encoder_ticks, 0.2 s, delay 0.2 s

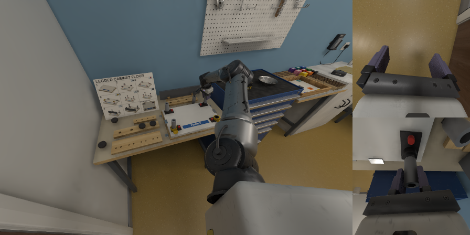R joints 47 112 -103 57 -59 55 -100, -5 -903 951, -19 -16 -97, 62 -79 1, 29. L joints 24 -11 138 48 6 9 140, 76 360 392, -31 44 -84, 93 31 -19, 94. Torso joints 337. Base. Head -85 44. Camera 167 -82 1491, 6 -72 -69, -100 -9 0
2584,3322,877,2698,1379,2672,913,29,2324,1925,3619,2596,2112,2146,3636,94,337,0,0,2048,1082,2549

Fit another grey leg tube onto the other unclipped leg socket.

2614,3312,850,2693,1368,2665,918,1,2326,1925,3621,2600,2112,2143,3635,94,337,0,0,2048,1083,2549
